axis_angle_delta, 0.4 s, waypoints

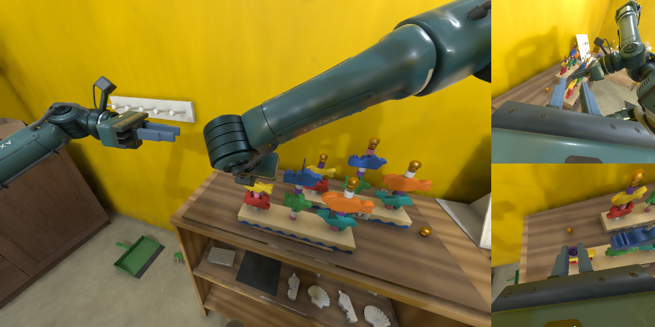R 462 -53 178, 68 -28 -68, -38 -92 1, 16. L 489 147 273, -1 -99 -16, -100 1 -1, 27. Base. Camera 119 -5 409, 86 -4 -52, -5 -100 0

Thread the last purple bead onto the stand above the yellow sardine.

right position: 0.1 0.0 -1.2; rotation: 0.67 -0.74 0.00 0.7; gripper: 1.3
left position: 0.0 0.0 0.0
base: 0.0 0.0 0.0
